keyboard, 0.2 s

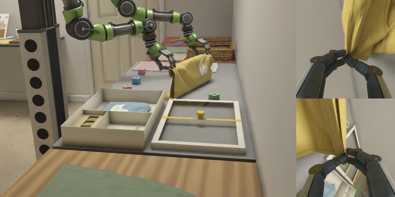R 102 396 1637, 66 59 -47, 48 -81 -34, 0, tips 0 -5 141, 12 8 145, -12 8 145. L 322 395 1940, 65 58 -48, -47 81 35, 0, tips 0 6 141, 12 -7 144, -12 -7 144. Base. Camera 560, -1 32 95, 100 3 0

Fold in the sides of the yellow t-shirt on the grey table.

R> d4 s3 L> d4 s3 j1
